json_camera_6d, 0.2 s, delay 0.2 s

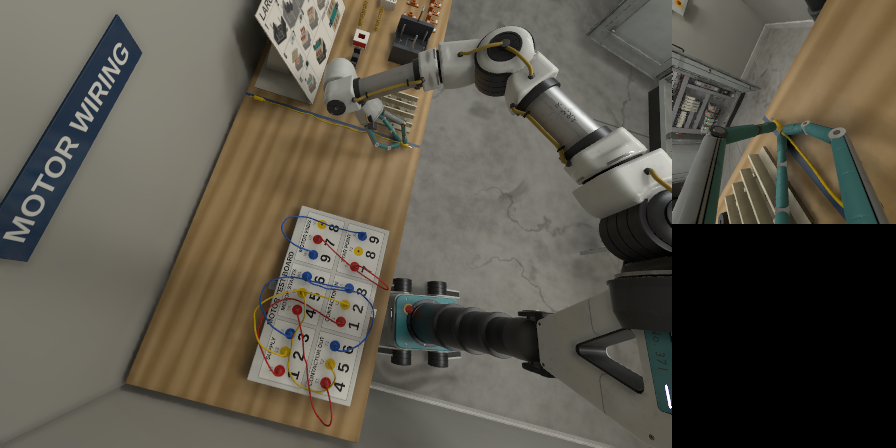R 199 -261 958, 66 38 65, -70 0 71, 10, tips 0 -20 200, 7 0 196, -7 0 196. Base. Camera 847, 12 -24 -96
{"arm": {"position": [0.199, -0.261, 0.958], "rotation": [-0.269, 0.926, -0.263, -0.704, -0.003, 0.710], "gripper": 0.010, "thumb": [0.000, -0.020, 0.200], "index": [0.007, 0.000, 0.196], "middle": [-0.007, 0.000, 0.196]}, "base": [0.000, 0.000, 0.000]}

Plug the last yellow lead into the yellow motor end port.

{"arm": {"position": [0.200, -0.264, 0.943], "rotation": [-0.269, 0.926, -0.263, -0.704, -0.003, 0.710], "gripper": 0.012, "thumb": [0.000, -0.019, 0.199], "index": [-0.008, 0.000, 0.191], "middle": [0.008, -0.002, 0.191]}, "base": [0.000, 0.000, 0.000]}
